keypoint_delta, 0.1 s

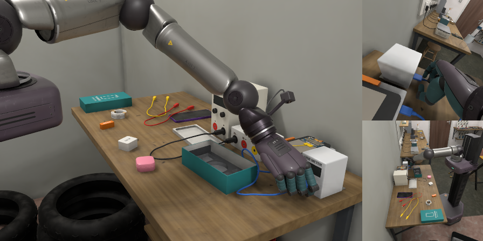R 250 397 631, 29 95 10, 42 -4 -91, 10, tips 17 29 107, 18 65 107, 6 43 73, -10 40 64, -21 39 57. Base. Camera 408, 0 35 94, 100 0 0

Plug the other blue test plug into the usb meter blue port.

R488480494495501507502501493t500496500i499506500m500500500r500500501l500500501 B500500499
